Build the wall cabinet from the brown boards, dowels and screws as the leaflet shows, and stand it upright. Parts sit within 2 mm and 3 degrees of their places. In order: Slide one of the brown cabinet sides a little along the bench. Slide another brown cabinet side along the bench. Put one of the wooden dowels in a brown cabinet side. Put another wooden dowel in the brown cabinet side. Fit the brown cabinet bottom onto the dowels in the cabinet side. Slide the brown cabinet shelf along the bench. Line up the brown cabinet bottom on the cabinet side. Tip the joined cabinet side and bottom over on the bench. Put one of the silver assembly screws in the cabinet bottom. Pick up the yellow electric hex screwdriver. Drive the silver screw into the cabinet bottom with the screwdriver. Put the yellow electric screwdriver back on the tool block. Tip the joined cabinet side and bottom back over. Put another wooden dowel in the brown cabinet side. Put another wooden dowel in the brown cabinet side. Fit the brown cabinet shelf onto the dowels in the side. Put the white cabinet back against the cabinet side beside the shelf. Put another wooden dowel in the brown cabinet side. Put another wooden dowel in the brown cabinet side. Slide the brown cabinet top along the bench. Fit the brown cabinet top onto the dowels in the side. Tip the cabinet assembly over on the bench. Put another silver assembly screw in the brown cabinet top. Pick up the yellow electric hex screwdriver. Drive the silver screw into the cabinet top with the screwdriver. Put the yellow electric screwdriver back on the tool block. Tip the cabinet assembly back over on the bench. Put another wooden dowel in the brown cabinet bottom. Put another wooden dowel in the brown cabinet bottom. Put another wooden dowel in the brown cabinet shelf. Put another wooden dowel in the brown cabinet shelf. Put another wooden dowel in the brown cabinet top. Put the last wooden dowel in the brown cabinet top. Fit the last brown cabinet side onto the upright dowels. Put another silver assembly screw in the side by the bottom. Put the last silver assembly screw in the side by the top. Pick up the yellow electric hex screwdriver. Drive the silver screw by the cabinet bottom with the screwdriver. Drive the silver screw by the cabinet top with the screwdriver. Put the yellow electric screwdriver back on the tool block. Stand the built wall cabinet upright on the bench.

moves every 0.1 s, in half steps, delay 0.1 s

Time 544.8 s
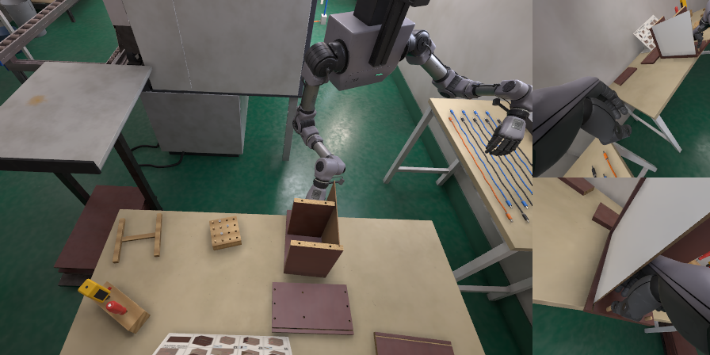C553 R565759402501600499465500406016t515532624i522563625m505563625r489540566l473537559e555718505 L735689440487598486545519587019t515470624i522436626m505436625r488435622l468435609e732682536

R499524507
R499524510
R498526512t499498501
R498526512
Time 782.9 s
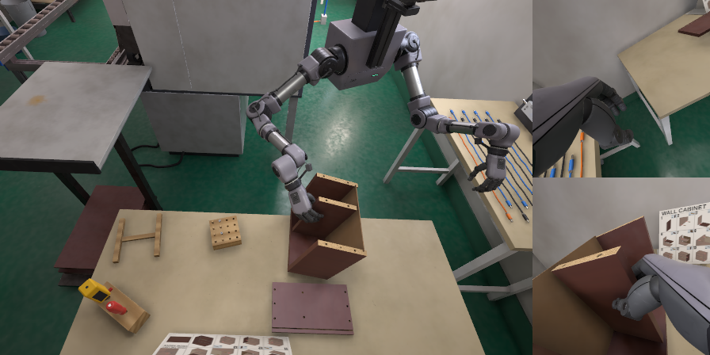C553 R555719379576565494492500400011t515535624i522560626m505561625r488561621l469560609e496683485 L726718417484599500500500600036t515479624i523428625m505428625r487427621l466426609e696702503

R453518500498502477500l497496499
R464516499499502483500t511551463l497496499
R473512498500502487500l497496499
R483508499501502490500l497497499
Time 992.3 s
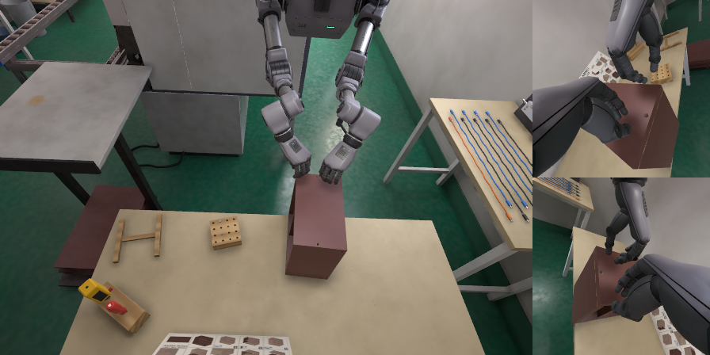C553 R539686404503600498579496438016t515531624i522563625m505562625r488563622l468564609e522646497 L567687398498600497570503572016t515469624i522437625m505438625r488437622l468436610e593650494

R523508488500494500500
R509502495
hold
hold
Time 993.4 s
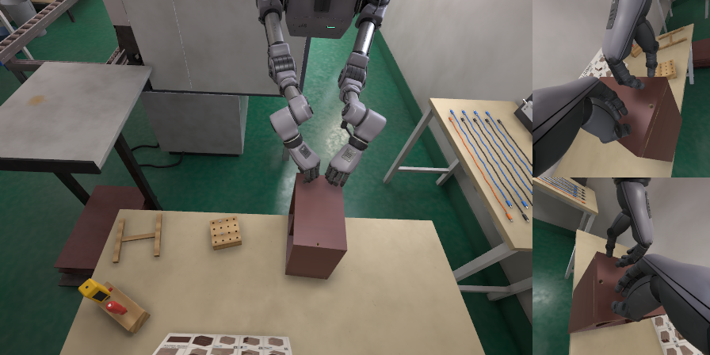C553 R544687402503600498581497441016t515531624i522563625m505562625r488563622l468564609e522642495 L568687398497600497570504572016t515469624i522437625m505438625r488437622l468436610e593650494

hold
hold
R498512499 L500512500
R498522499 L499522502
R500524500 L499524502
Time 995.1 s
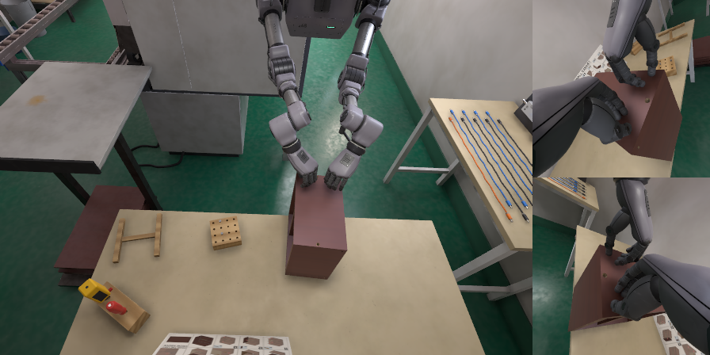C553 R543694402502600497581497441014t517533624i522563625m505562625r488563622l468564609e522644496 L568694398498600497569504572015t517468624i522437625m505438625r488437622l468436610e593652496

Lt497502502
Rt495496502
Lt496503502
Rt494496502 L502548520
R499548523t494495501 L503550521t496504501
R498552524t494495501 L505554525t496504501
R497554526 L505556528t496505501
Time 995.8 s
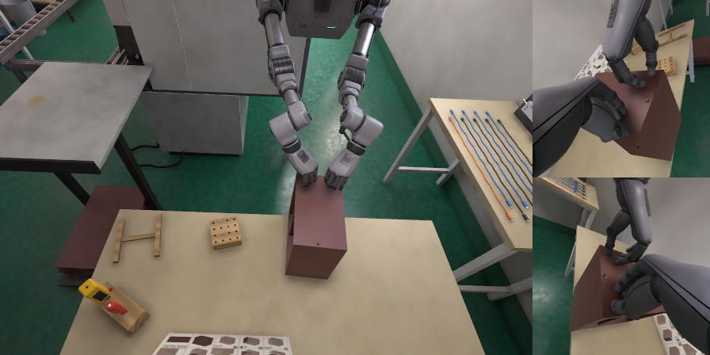C553 R543694402502600497581497441013t516534624i522562625m505562625r488563622l468564609e522646497 L568694399498600497569504572014t516466624i522437625m505438625r488437622l468436610e593653497

R497556529t495493502 L505558528t496506501
Rt495492502 Lt496508502
Rt495490502 Lt496510503
Ri500499500 L504556524503500500500t496511503
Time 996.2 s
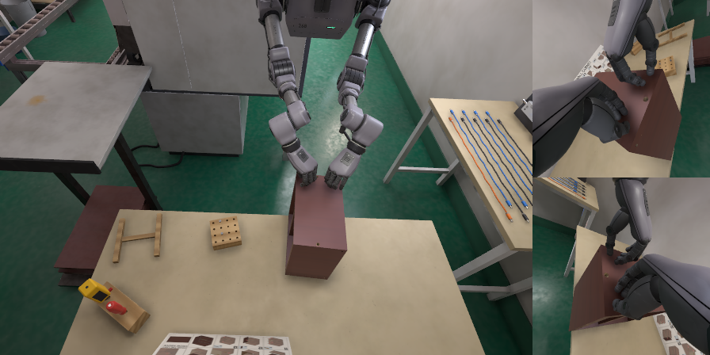C553 R543694403502600497581496441012t514535623i522563625m505562625r488563622l468564609e523647498 L569694399498600496569505572011t515464623i522437625m505438625r488437622l468436610e593654498

Rt496488503 Lt496512503
Rt496488503 Lt496513503
Rt496487503 Lt496514503
R498554524t496486503 Lt496515503
R499548520t496485503 L502550520t496516504
R500542516t496484503 L501542517t496517504
R501532511t497484503 L500532513
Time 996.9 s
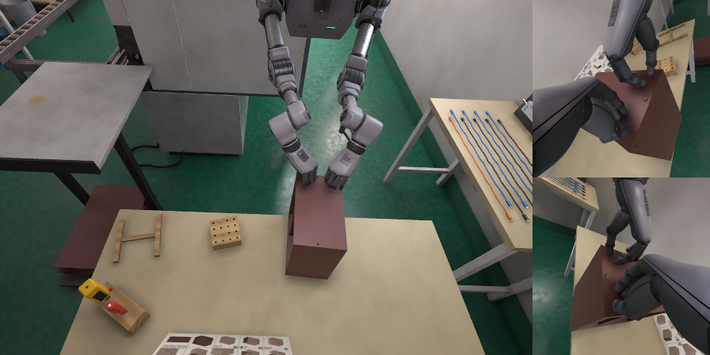C553 R543694403502600497581497441013t515534624i522562625m505562625r488563622l468564609e523646497 L568694399498600496569504572013t515465624i522438625m505438625r488437622l468436610e593654497

R500522506t497484503 L499524507t496517503
R500512503 L499514502t496517502
R498500499t497486502 L501502498
R498480499 L503482500t497514501
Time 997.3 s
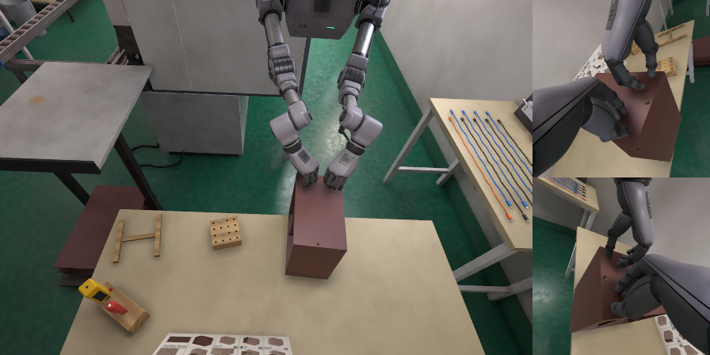C553 R544693402502600498581497441023t513525626i522562625m505562625r488563622l468564609e522643495 L568693398498600498569503572024t512476626i522438625m505438625r488437622l468436610e593651495

R500460497t499494500 L500460500t500506500
R500454497t502508499 L498452496t503492499
R500464500t503512498 L498464499t503487498
R502482501 L499482502t503489498
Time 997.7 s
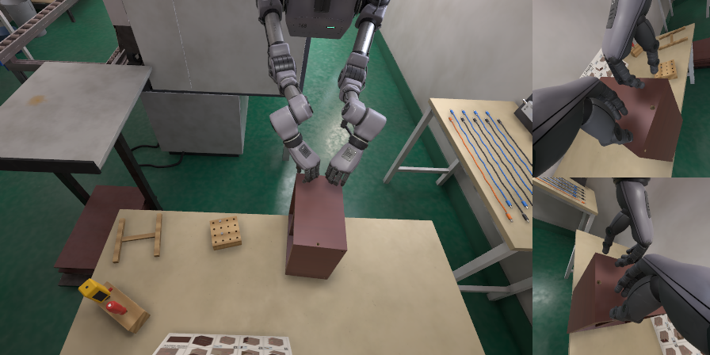C553 R544685402503600498581497441021t514526626i522562625m505562625r488563622l468564609e522642495 L568685398498600497569504572022t514475626i522438625m505438625r488437622l468436610e592649494

Rt501505499
Lt501498500
Lt500499500
L500502500
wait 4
B503500504
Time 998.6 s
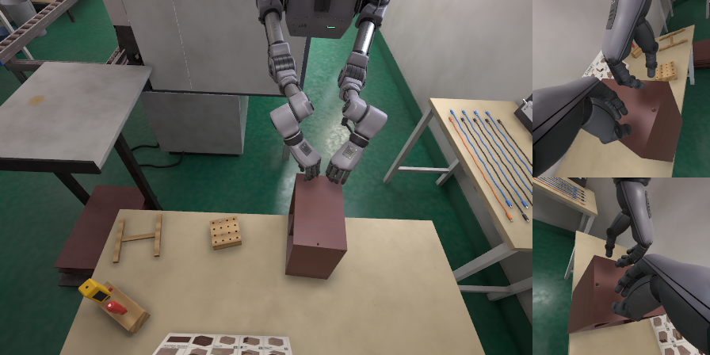C553 R544684402503600498581497441017t515530625i522562625m505562625r488563622l468564609e523641494 L568684398498600497569504572016t515469624i522438625m505438625r488437622l468436610e592649494

B509501514
B517503529
R503500497 B526505543
B534507556
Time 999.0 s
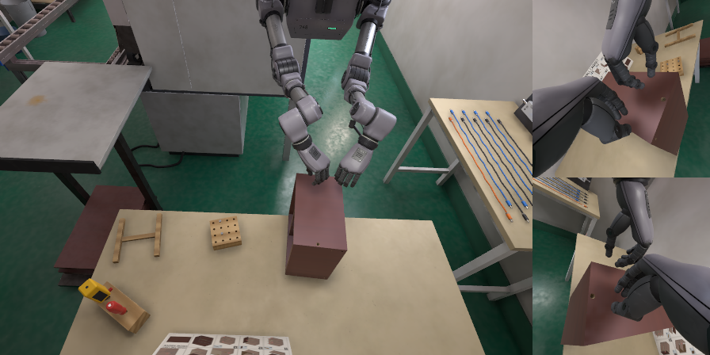C553 R558684395503600498585497448017t515530625i522562625m505562625r488563622l468564609e530641485 L582684393498600497563504577016t515469624i522438625m505438625r488437622l468436610e599649490

B540508566
B542508571
B543509574
B542509570
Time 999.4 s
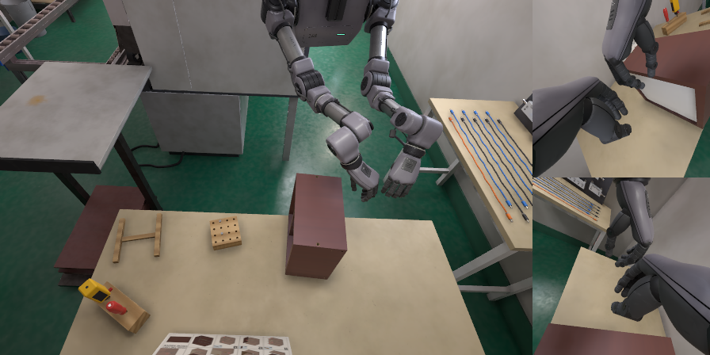C553 R599684379503600499594497466017t515531625i522562625m505562625r488563622l468564609e552641462 L623684383498600497546504589016t515469624i522438625m505438625r488437622l468436610e619649482

B540508566
B534506558
B528505547
B520504533
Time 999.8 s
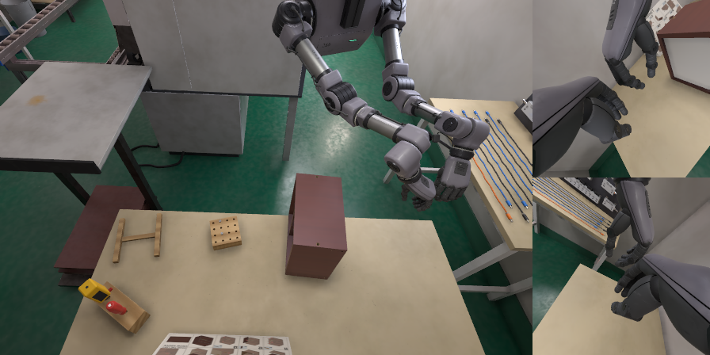C553 R636684373503600499599497484017t515531625i522562625m505562625r488563622l468564609e575641447 L659684381499600496530504595016t515469624i522438625m505438625r488437622l468436610e638649478

B510502517
hold
hold
hold
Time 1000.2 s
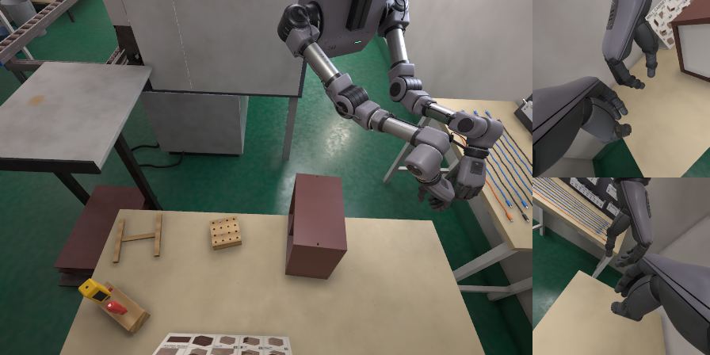C553 R642684373503600499599497486016t515531625i522562625m505562625r488563622l468564609e580641445 L665684382499600497527504596016t515469624i522438625m505438625r488437622l468436610e641649478

hold
hold
hold
R500500500i500501500 L500500500
Rt500496501i501507502m500503501r500499499
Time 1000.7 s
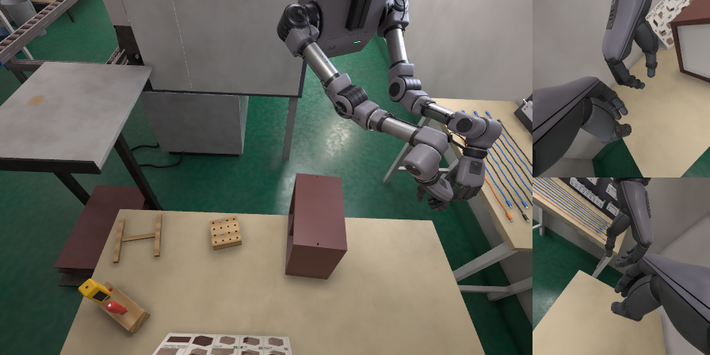C553 R642684373503600499599497486017t515531625i522562625m505562625r488563622l468564609e579641445 L665684382499600497527504596016t515469624i522438625m505438625r488437622l468436610e641649478

Rt500483502i502521503m500514502r501489493l501495498
Rt500468501i503533501m500529502r502477474l504480487
Rt500464498i503533497m500536500r501480459l505472468
Rt501474496i502522496m500529498r500490457l503482458
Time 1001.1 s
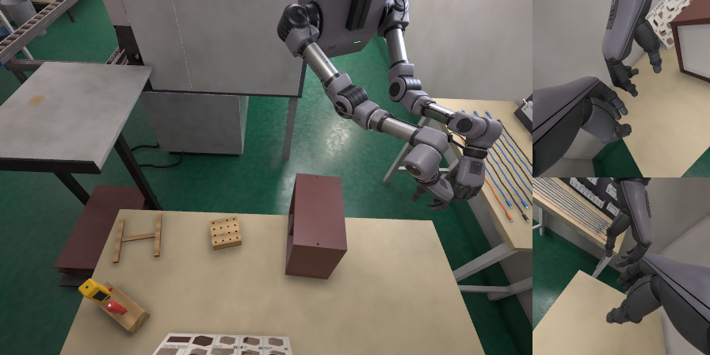C553 R642684373503600499599497486078t515501626i525596627m505591628r489540594l473542594e579641445 L665684382499600497527504596016t515469624i522438625m505438625r488437622l468436610e641649478

Rr499500473l500495467
Rm500506498l500501485
Rr500501496l500500496
R496498499t500501500i500499500m500499499r500500498l500501498
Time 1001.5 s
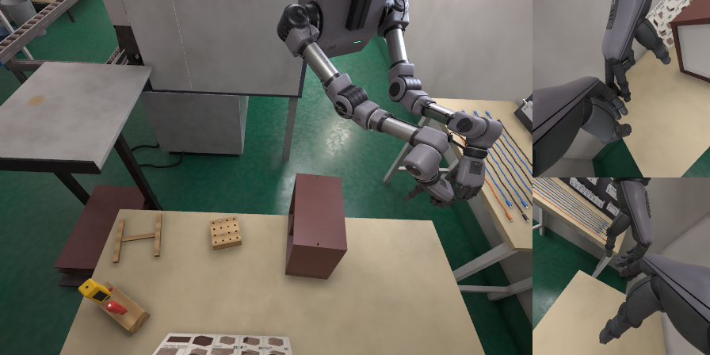C553 R642684373503600499599497486096t515488623i526604625m505606625r489540567l473536561e579641445 L665684382499600497527504596016t515469624i522438625m505438625r488437622l468436610e641649478

R474490499500506500500t500505501i500495500m500495500
R448480500500514500500t500508501i499493500m500492500
R422470503502520501500t499510501i499491499m500490500
R409462499502524501500t499510500i499491499m500489500
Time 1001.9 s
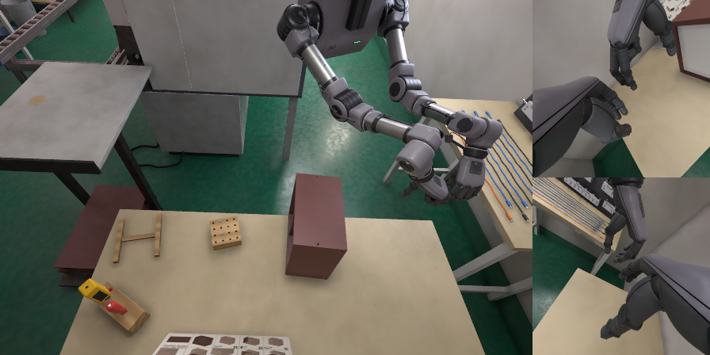C553 R632680374503600499597497478085t515496624i525595625m505598625r489540566l473538560e575650448 L665684382499600497527503596016t515469624i522438625m505438625r488437622l468436610e641649478

R406460500502524501500t500510500i499490500m500489500
R403460500502524501500t500510500i499490500m500489500
R403462500502524501500t500511500i499490500m500489500
R401460500502526501500t500511500i499490500m500489500
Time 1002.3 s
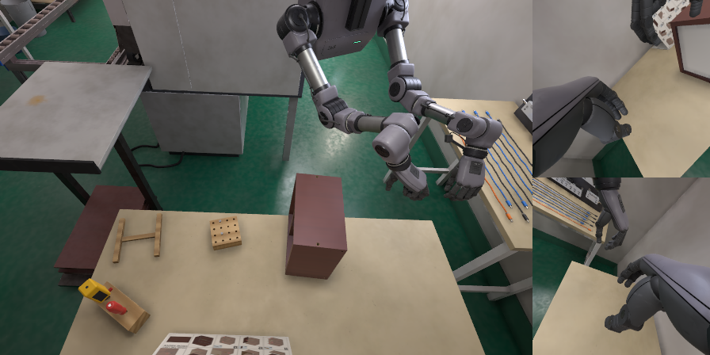C553 R612671374503600499592497460058t515509624i524582625m505584625r489540566l473538560e566660450 L665684382499600497527504596016t515469624i522438625m505438625r488437622l468436610e641649478

R402460499502526501500t500511500i499490500m500489500
R402460499502524501500t500510500i499489500m500489500
R402464499502524501500t500510500i499489500m500490500
R401470500503526500500t500510500i500495500
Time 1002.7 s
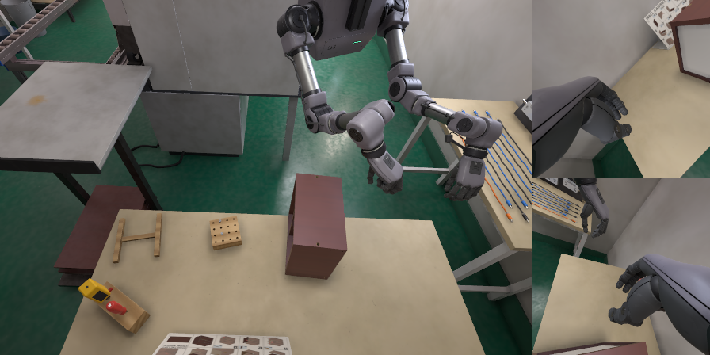C553 R590663374502600498583497444031t515522624i522568625m505570625r489540566l473538560e554664448 L665684382499600497527504596016t515469624i522438625m505438625r488437622l468436610e641649478

R401476500503526500500t500505500i500496500m500495500
R398484500502526501500t500504500m500496500
R398492500502526501500t500505498i500497499m500498499
R396502499502526501500t502523493i499489497m500490496r500500498l500500498
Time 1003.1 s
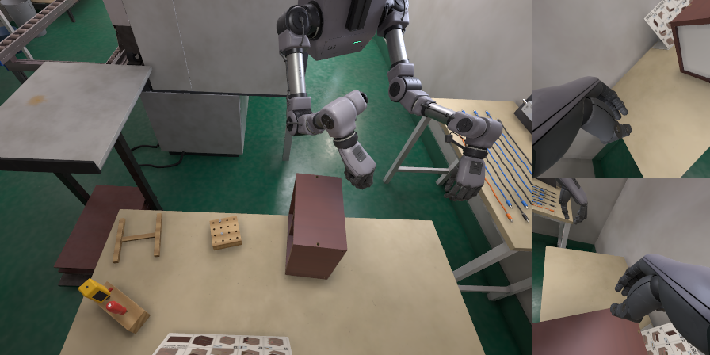C553 R569659374502600499570498429019t515529624i522564625m505564625r489540566l473538560e534668446 L665684382499600497527504596016t515469624i522438625m505438625r488437622l468436610e641649478

R396512499502526501500t500501500i500499500m500499500r500500501l500500499
R398522500500526500500t501509498i500496499m500495499r500500499l500500499
R402534501500524500500t499489503i500505501m500504502r500500501l500500501
R403542500500524500500i500504501
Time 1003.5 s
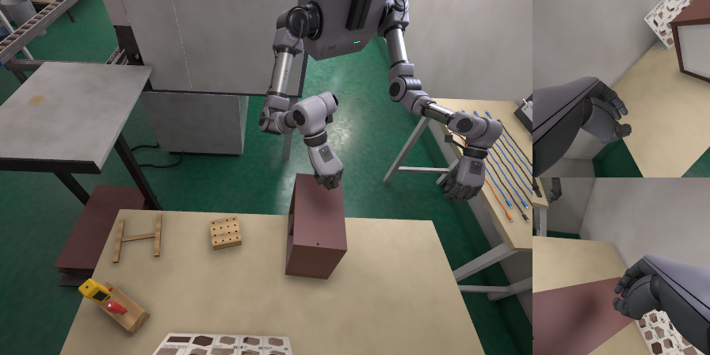C553 R547664375502600499555498417006t516539622i522559624m505560624r489540565l473538559e506668451 L665684382499600497527504596016t515469624i522438625m505438625r488437622l468436610e641649478

R408550501502524501500
R413556500500522500500t500497501
R419564500500520500500
R422570500500520500500
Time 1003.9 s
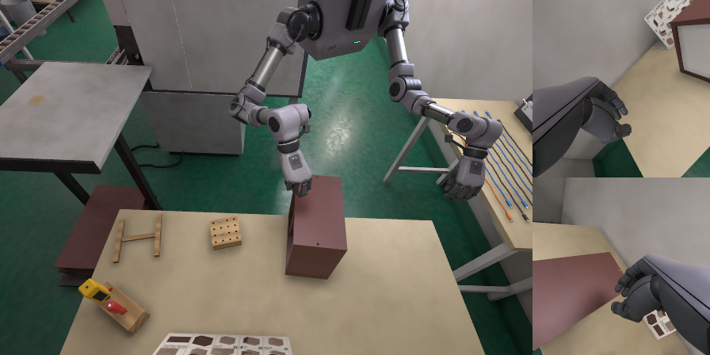C553 R528675375501600499541499409018t515530624i522563625m505563625r489540566l473538560e480661462 L665684382499600497527504596016t515469624i522438625m505438625r488437622l468436610e641649478

R428574499500520500500
R429576501500518500500
R432576500500518500500
R432576500500518500500
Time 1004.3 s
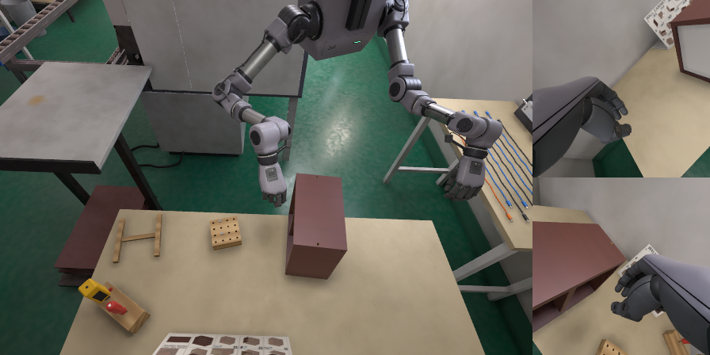C553 R512692375501600500527499404018t515530624i522563625m505563625r489540566l473538560e467655471 L665684382499600497527504596016t515469624i522438625m505438625r488437622l468436610e641649478

R432578500500518500500
R432576500499518502500
R432576500499518502500
R432578500500518500500
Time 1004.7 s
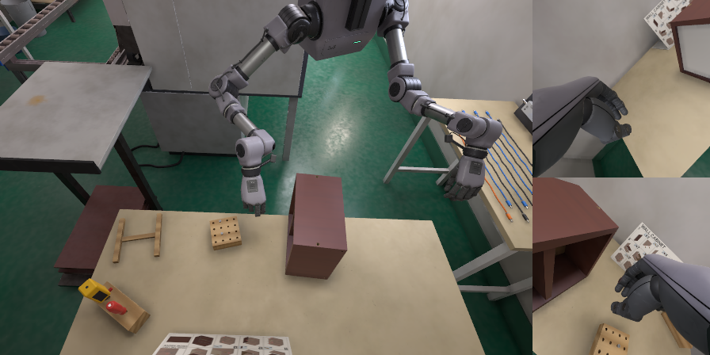C553 R498708375501600499514499401018t515530624i522563625m505563625r489540566l473538560e465655477 L665684382499600497527504596016t515469624i522438625m505438625r488437622l468436610e641649478

R431578502500518500500
R431578502502518501500
R432578500500518503500
R433576499499518502500
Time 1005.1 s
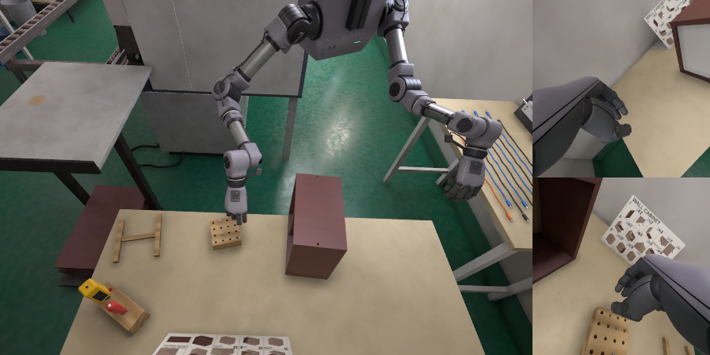C553 R483725375501600500501500400018t515530624i522563625m505563625r489540566l473538560e469661479 L665684382499600497527504596016t515469624i522438625m505438625r488437622l468436610e641649478

R432578500499518502500
R433576499499516502500
R436576499500516500500
R446570499500516500500
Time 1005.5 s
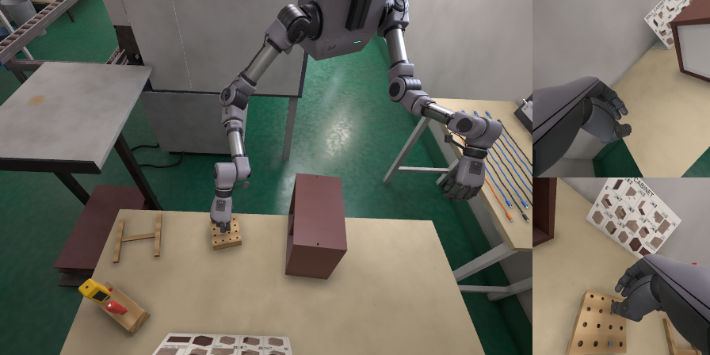C553 R468742376501600500488500401018t515530624i522563625m505563625r489540566l473538560e476667477 L665684382499600497527504596016t515469624i522438625m505438625r488437622l468436610e641649478

R466554500
R490536499
R500516497
R501504498
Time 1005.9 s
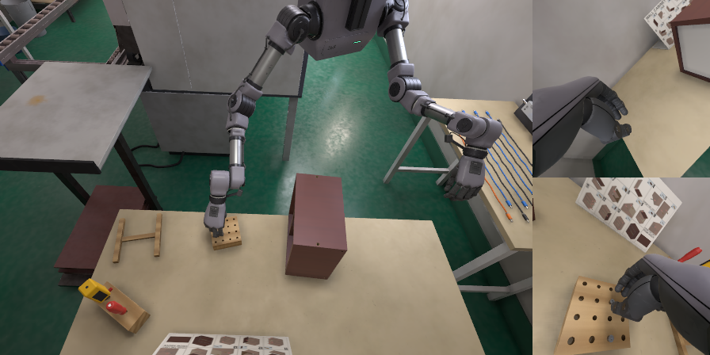C553 R464751376501600500484500401018t515530624i522563625m505563625r489540566l473538560e482669473 L665684382499600497527504596016t515469624i522438625m505438625r488437622l468436610e641649478

hold
hold
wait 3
R499498502
R497498500
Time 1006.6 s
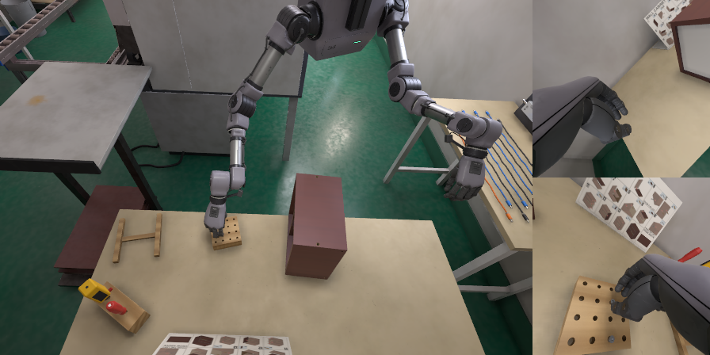C553 R464751376501600500484500401018t515530624i522563625m505563625r489540566l473538560e482669473 L665684382499600497527504596016t515469624i522438625m505438625r488437622l468436610e641649478

R497498500
hold
hold
hold
